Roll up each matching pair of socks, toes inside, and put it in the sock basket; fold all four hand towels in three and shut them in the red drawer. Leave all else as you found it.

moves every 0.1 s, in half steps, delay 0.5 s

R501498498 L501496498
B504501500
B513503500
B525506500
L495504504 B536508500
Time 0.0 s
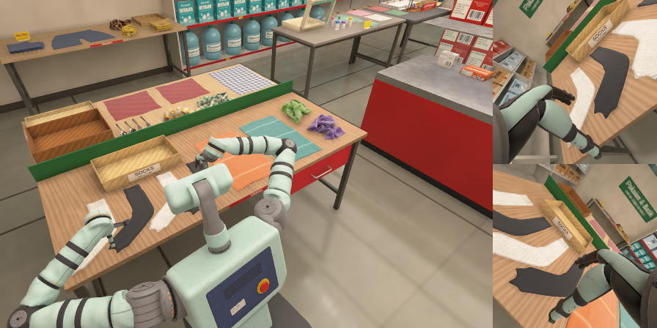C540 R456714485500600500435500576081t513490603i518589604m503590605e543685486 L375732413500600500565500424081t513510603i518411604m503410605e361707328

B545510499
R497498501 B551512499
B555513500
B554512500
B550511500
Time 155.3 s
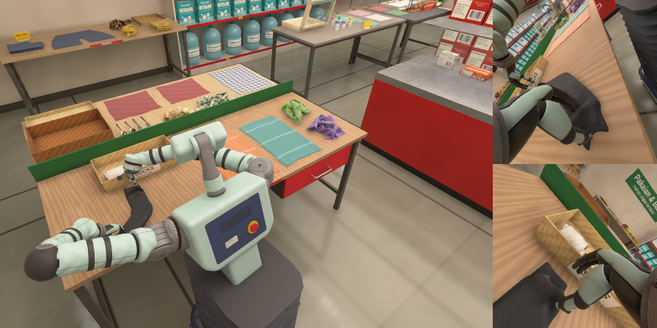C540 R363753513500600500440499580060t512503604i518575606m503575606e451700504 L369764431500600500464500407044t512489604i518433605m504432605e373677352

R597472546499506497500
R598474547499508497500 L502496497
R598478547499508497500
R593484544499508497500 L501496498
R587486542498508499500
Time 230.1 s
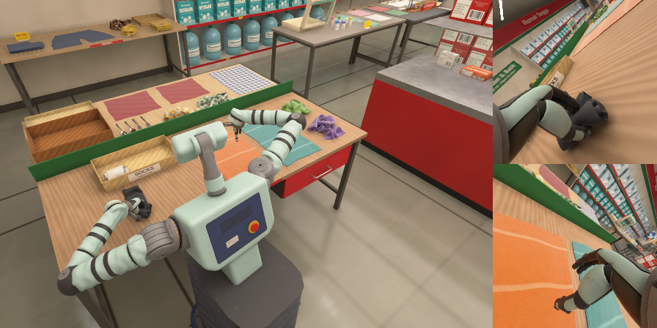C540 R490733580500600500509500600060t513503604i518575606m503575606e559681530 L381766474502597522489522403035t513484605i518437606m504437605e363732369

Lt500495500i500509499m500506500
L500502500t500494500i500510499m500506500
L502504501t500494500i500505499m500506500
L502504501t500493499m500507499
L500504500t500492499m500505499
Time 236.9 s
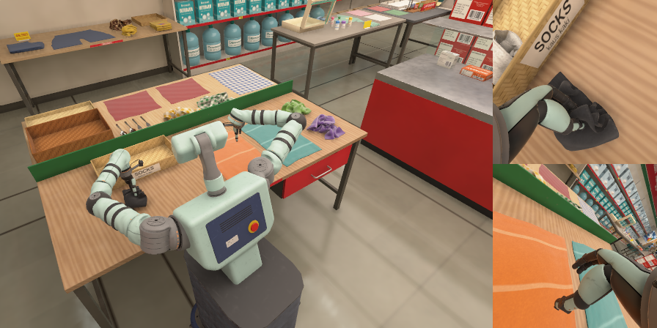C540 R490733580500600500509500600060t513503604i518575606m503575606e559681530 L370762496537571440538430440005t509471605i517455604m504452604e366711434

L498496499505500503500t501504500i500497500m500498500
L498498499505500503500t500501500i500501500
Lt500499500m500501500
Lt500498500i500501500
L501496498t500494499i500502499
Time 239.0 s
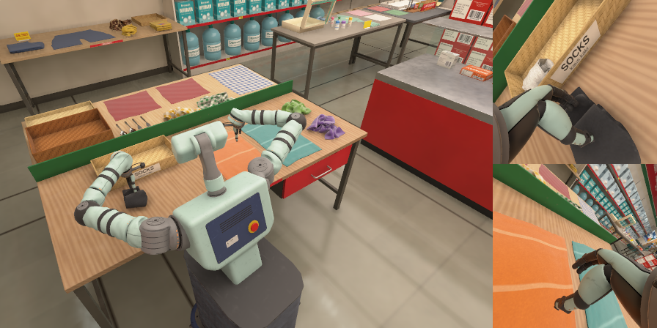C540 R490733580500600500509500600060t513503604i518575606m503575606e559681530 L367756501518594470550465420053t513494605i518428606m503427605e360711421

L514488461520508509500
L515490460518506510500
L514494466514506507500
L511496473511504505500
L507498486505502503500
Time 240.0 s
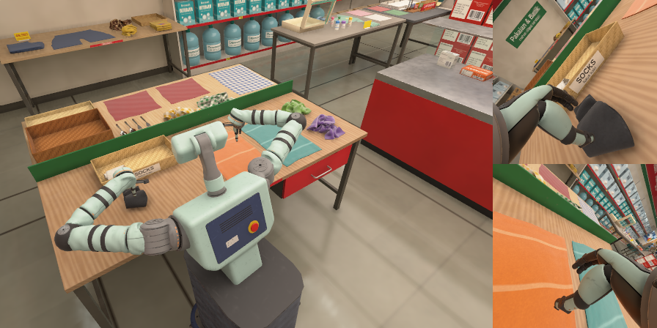C540 R490733580500600500509500600060t513503604i518575606m503575606e559681530 L371748490496600508545509411054t513494605i518428606m503427605e355712397

L508510484508510503500
L508514484509514504500
L508520484511518505500
L507524486512518503500
L504526491508512503500
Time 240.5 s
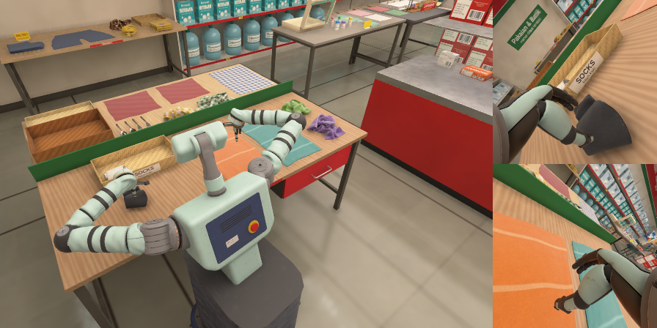C540 R490733580500600500509500600060t513503604i518575606m503575606e559681530 L372749490496599510543511410054t513494605i518428606m503427605e355713395

L501528496
L500530500
L502530501501500498500
L502528501
L499524502
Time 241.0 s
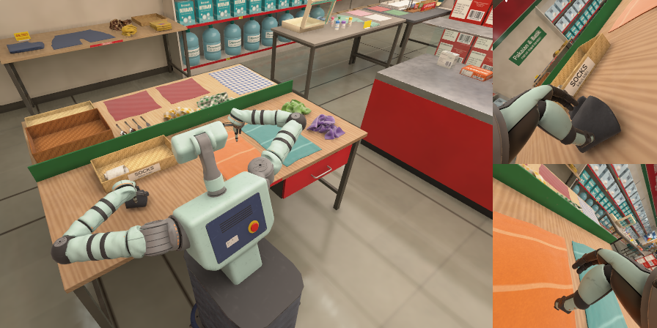C540 R490733580500600500509500600060t513503604i518575606m503575606e559681530 L374754486494598520530521407054t513494605i518428606m503427605e355716386

L499520502
L500514500
L500506500
L501502498
Li500499499m501500500
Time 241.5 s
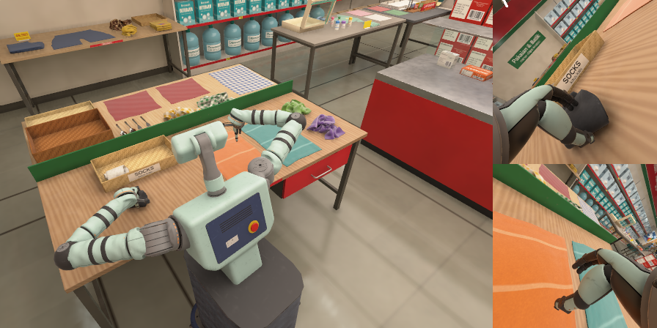C540 R490733580500600500509500600060t513503604i518575606m503575606e559681530 L374762487494598521528522406054t513494605i518428606m503427605e356722385

hold
Lt500498500i500501500m500503500
L500498500t500495500i500506500m500505500
L499498502
L501500503t500496500i500505500m500505500
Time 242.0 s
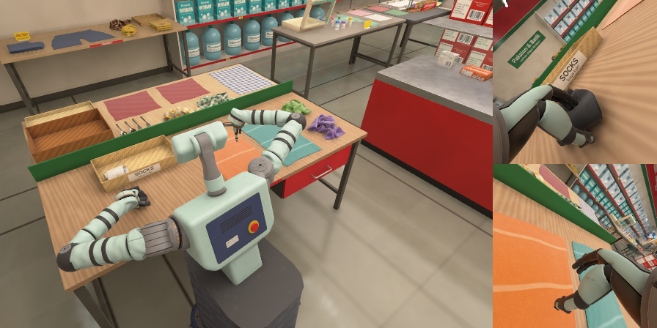C540 R490733580500600500509500600060t513503604i518575606m503575606e559681530 L374766487494598521528522406054t513494605i518428606m503427605e357725386

L501500503t500496500i500505500m500505500
Lt500496500i500505500m500505500
L500500500t500496500i500505500m500505500
L501500503t500496500i500505500m500505500
L501500503t500496500i500505500m500505500
Lt500496500i500505500m500505500
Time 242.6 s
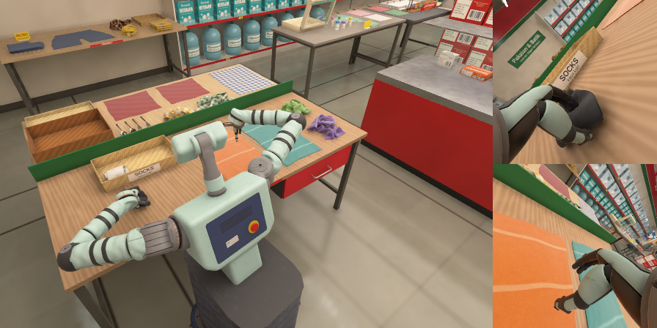C540 R490733580500600500509500600060t513503604i518575606m503575606e559681530 L373766488494598521528522407046t513490605i518431605m503431605e357725386

L500500500t500496500i500505500m500505500
L499500502t500495500i500505500m500505500
L501502503t500495500i500505500m500505500
L501502503t499495500i500505500m500506500
L499502502t499494500i500506500m500506500
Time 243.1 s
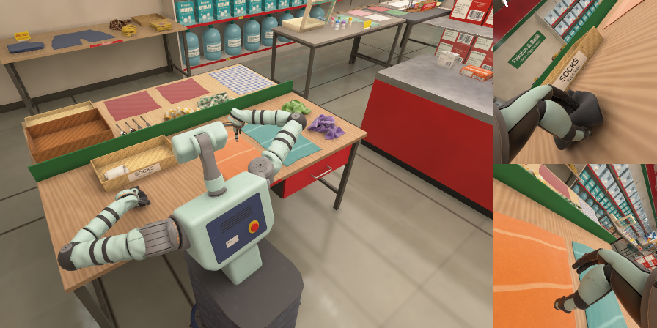C540 R490733580500600500509500600060t513503604i518575606m503575606e559681530 L373766489494597521528522407036t513485605i518436605m503436605e357725387

Li500506500m500506500
L499502502t500494499i500507499m500506499
L499504502t500493499i500508499m500502499
L499504502
L500504500i500502500
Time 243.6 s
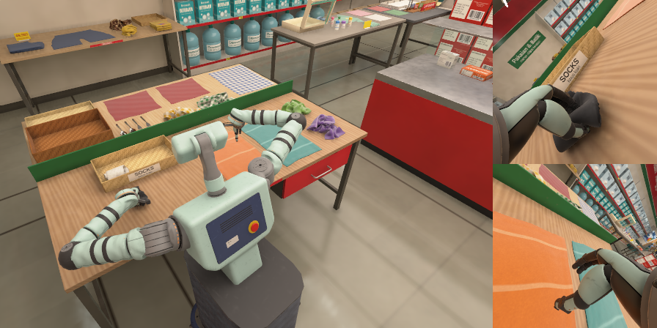C540 R490733580500600500509500600060t513503604i518575606m503575606e559681530 L373766490494597522528522407027t513480605i518441606m503440606e357725388

L500504500t500494498i500506498m501503499
L500504500t501482494i499514496m501508498
L500504500t503472487i499521491m501512496
Lt504470486i499522491m500512496
hold
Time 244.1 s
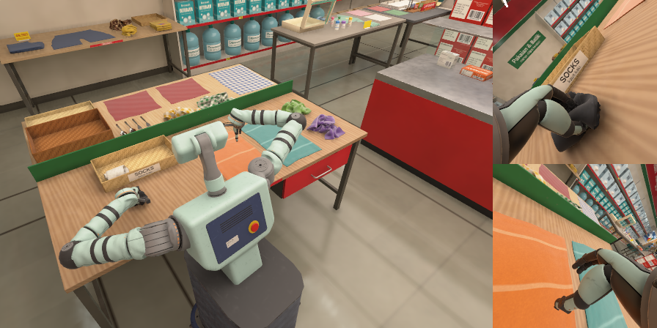C540 R491733580500600500509500600060t513503604i518575606m503575606e559681530 L372766491494597522528522407019t513475605i518445606m503443605e357726389

hold
L506502492497498501500i498521491
L509500487496496499500m501511496
L512498482494496498500t503473487
L514494476492494497500t504473486i503522491
L515492474491492496500
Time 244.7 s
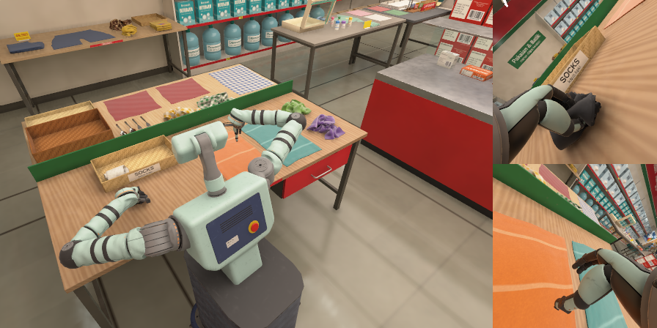C540 R490733580500600500509500600060t513503604i518575606m503575606e559681530 L372766491494597522528522407009t513469603i519448605m503446605e357726389

L514488476488492497500
L513486477483494493500m500510496
L512484479478494490500
L512482482477494492500
L509482487477496492500t505472486i503521491
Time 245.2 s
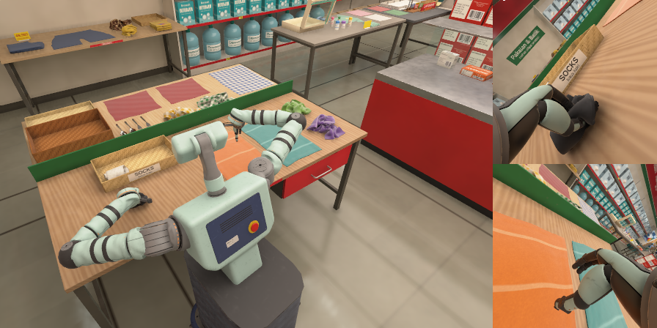C540 R490733580500600500509500600060t513503604i518575606m503575606e559681530 L375765488494598518531519407008t512469603i513449605m504448604e357725389

L503484492477494492500
L499482497478494490500t504471485
L499482502478494490500t504471485i502521491
L496482507478494490500m500509496
L493480510478494490500
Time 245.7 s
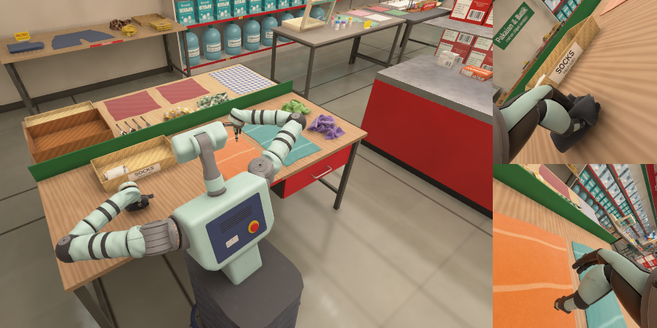C540 R490733580500600500509500600060t513503604i518575606m503575606e559681530 L378762482500600501538501407007t512469604i514449605m504449605e355719392

L493482510478492490500i501521490
L492484509478492490500
L490488510478494490500t504470485m501509496
L489494512479494488500
L489498512481492489500
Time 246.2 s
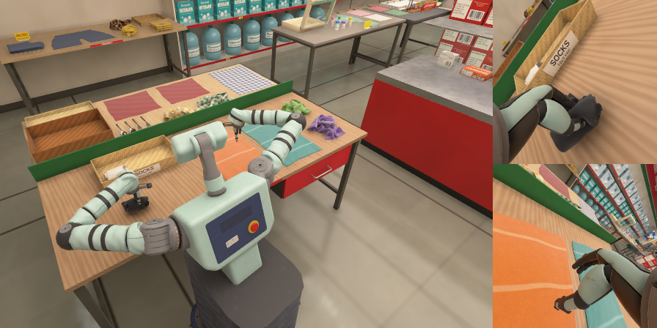C540 R490733580500600500509500600060t513503604i518575606m503575606e559681530 L378758481510598480542478412007t513470604i516450605m504450604e355712400

L485498514481492489500
L483500518481492489500i500521490
L483502518481492489500m500510496
L485502519481492489500
L485504519481494489500t503469484
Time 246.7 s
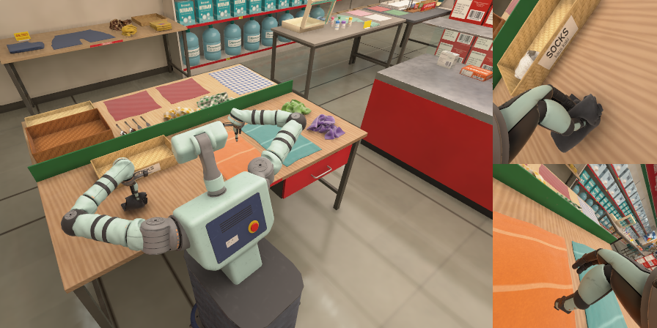C540 R490733580500600500509500600060t513503604i518575606m503575606e559681530 L376755484522589461543455422007t513470604i516451605m504450604e356708410

L486508517483494489500
L487512515488496492500
L488518511490498493500
L490518508492498494500
L494512506495498497500
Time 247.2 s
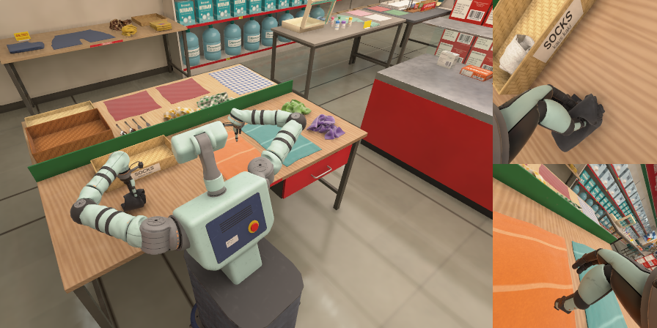C540 R490733580500600500509500600060t513503604i518575606m503575606e559681530 L372755489535577447543437436007t514470604i518451605m505451605e360706422

L499506502
L501500498
hold
hold
hold
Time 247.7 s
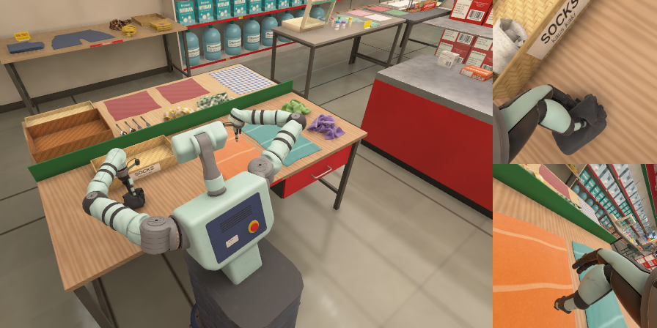C540 R490733580500600500509500600060t513503604i518575606m503575606e559681530 L369759493544567440539425446007t514471604i519452605m505451605e365709432

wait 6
L498498499
L496498502
L495500504502500501500
L495502504
L493502503502500501500
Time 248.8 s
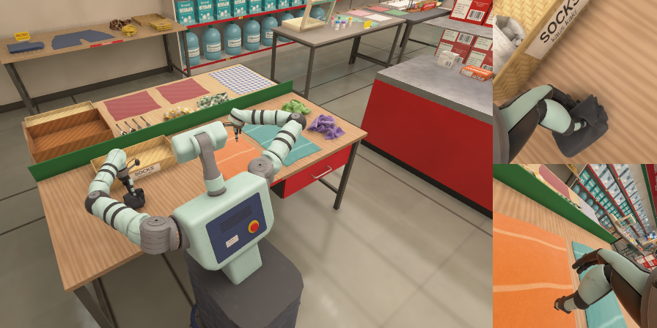C540 R490733580500600500509500600060t513503604i518575606m503575606e559681530 L369760494544566439539425446007t514471604i519452605m505451605e365709433

L493502503503500502500
L496502502
L497500501502500501500
L498498499
hold
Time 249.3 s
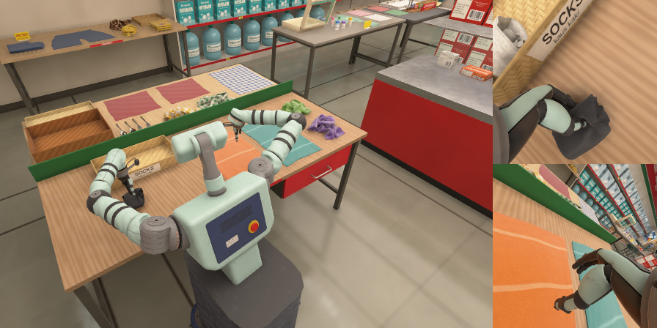C540 R490733580500600500509500600060t513503604i518575606m503575606e559681530 L367761495544567440539426446007t514471604i519452605m505451605e366710435

hold
L499496497503500502500t503471486i498518492m499508496
L498496499505500503500t501485494i499507497m499501499
L498496499505500503500t499502499i499495500m499494500
L498496499505500503500t499508500i501491500m500492500
L498496499505500503500t499509500i500491500m500493500
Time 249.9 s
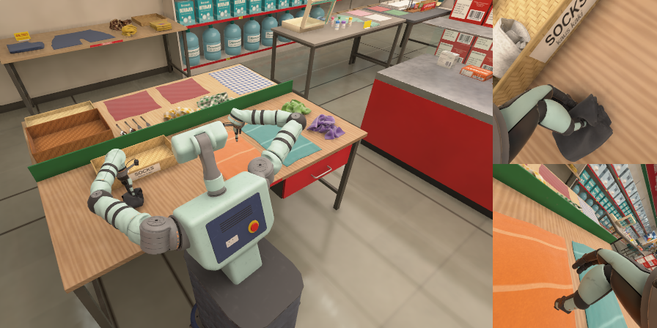C540 R490733580500600500509500600060t513503604i518575606m503575606e559681530 L366762496543568441540427445007t514471604i519452605m505451605e367710435

L500496500505500503500t499508500i500493500m500495500
L500498500507500504500t500506500i500498500m500498500
L498498499505500503500t500502500m500501500
L499496497503500502500t500499500i500502500m500501500
Lt500494500
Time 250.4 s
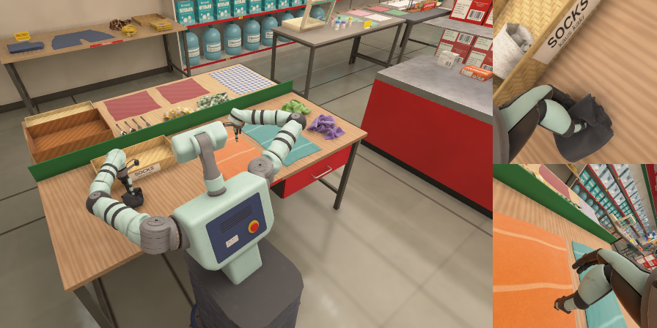C540 R490733580500600500509500600060t513503604i518575606m503575606e559681530 L365762497541572443542430442015t513473604i518447605m504445605e366710434

Lt501489498i500504499m500502499
Lt501484496i500508498m500504499
Lt501488497i500506498
L497496501503500502500t500499500i500499500m500498500
L494494506508500506500t500515503i500487502m500488502
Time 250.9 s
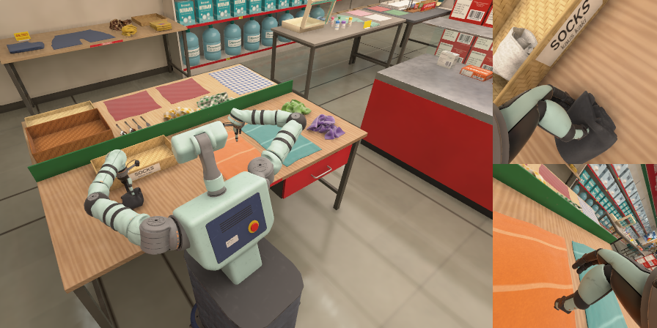C540 R490733580500600500509500600060t513503604i518575606m503575606e559681530 L365762497538575446544434439027t512481604i518442605m504442605e365710432

L490492510513500509500t500526502i500479501m500483501
L491488513517500511500t500526501i500481501m500483501
L493486510520500513500t500517500
L495482504523500516500t500507500
L498474499523500516500t500502500
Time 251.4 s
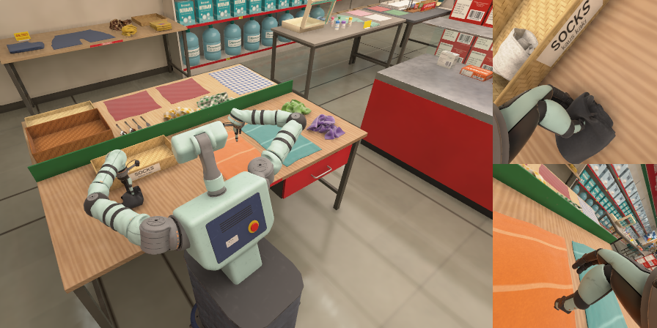C540 R490733580500600500509500600060t513503604i518575606m503575606e559681530 L365762498538576447545435439012t513470602i518446604m504444604e365710432

L502468494523500516500
L503464492523500516500
L504462493523500516500
L503466492523500516500
L505472489523500516500
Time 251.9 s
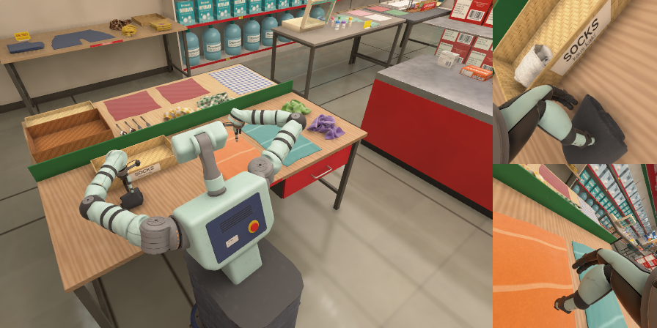C540 R490733580500600500509500600060t513503604i518575606m503575606e559681530 L362760501528588461551452429060t513497605i518425606m504425606e362710427

L505478482522500515500
L506482473522502515500
L508486467522502515500
L508488467518502512500
L507492471513502509500
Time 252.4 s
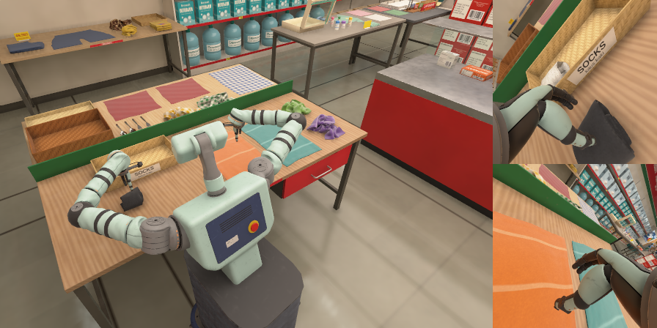C540 R490733580500600500509500600060t513503604i518575606m503575606e559681530 L362751501513597481557477421061t513497605i518424606m504424606e358707416

L506496477510502507500
L502498487507500504500
L502498494
hold
hold
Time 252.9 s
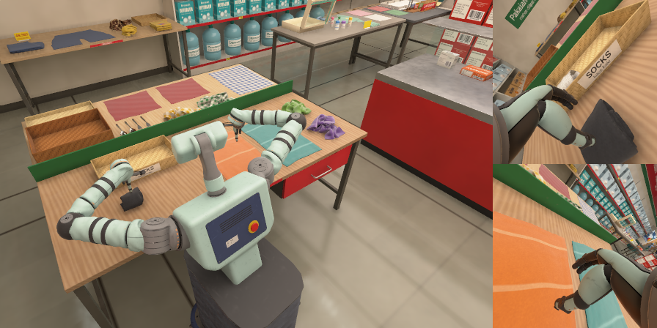C540 R490733580500600500509500600060t513503604i518575606m503575606e559681530 L364747495499600502558502418061t513497605i518424606m504424606e355707404

hold
Lt500503500i500495499m500498499
Lt500514498i500484495m500490497
Lt500525492i500474490m500477493
Lt499528487i500474488m500470488
Lt498521487i500479488m500477490
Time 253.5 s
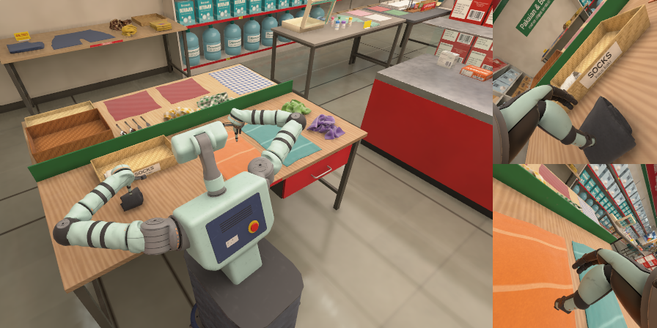C540 R490733580500600500509500600060t513503604i518575606m503575606e559681530 L365747492495600507557508418061t513497605i518424606m504424606e354707399

Lt499512490m500487492
Lt501505495m500493495
Lt501502497
hold
L501502498
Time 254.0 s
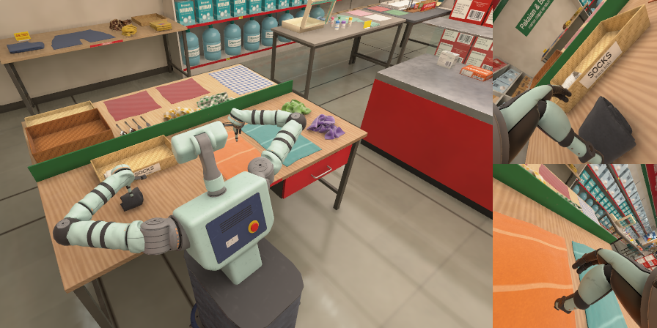C540 R490733580500600500509500600060t513503604i518575606m503575606e559681530 L364747492495600507557508418081t513523597i518398596m503399598e354707399

L503510499
L503520499
L503526499500498500500
L503532499
L503536499500498500500
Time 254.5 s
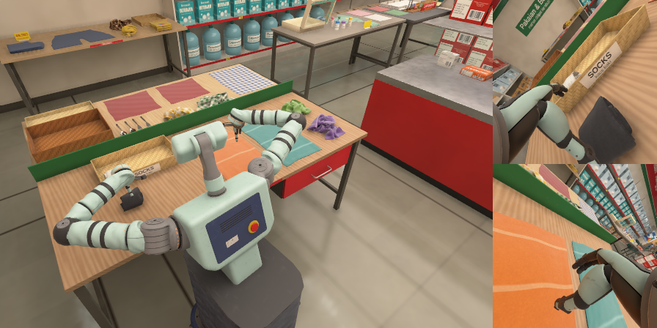C540 R490733580500600500509500600060t513503604i518575606m503575606e559681530 L365747492495600507557508418081t513531589i518390590m503389591e354707399

L501536498
L501536498
L501534498
L500530500
L500524500
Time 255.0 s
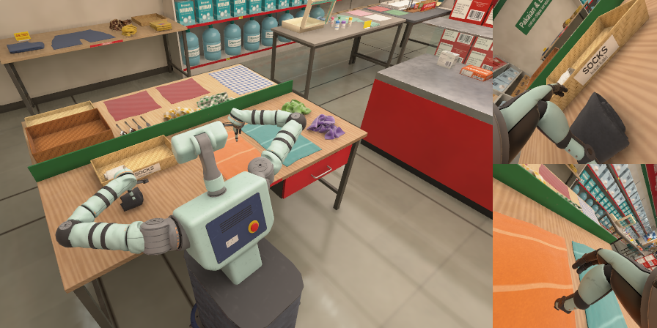C540 R490733580500600500509500600060t513503604i518575606m503575606e559681530 L365755493495600506558508419081t513531589i518390590m503389591e355711400

L501516498
hold
L501500498
hold
hold
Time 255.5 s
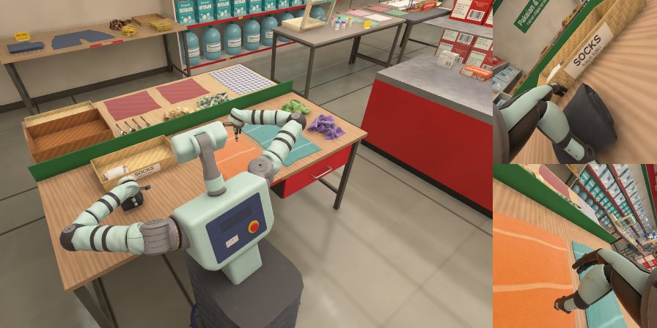C540 R490733580500600500509500600060t513503604i518575606m503575606e559681530 L365765493495600506558508419081t513531589i518390590m503389591e355717400

Lt500498502i500503502m500503502
Lt500493507i500509507m500508507
Lt500489509i500513509m500512509
Lt500490508i500512509m500512509
Lt500493505i500512508m500513508
Li500511507m500513506
Lt500496502i500514505m500513504
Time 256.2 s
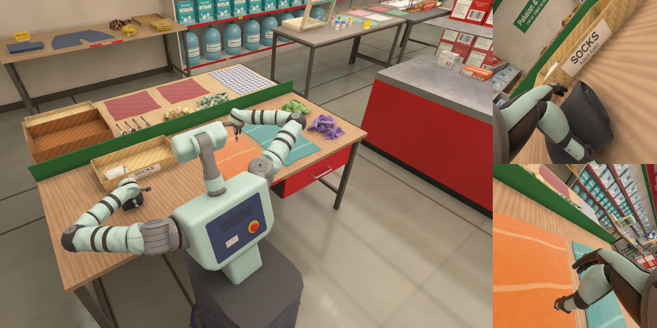C540 R490733580500600500509500600060t513503604i518575606m503575606e559681530 L365767493495600506558508419081t513531589i518390590m503389591e356719401

Lt500495502i500515503m500512502
Lt500493504i500512501m500511501
Lt500492503i500508499m500512500
Lt500490503i500508499m500511500
Lt500489502i500510500m500512500
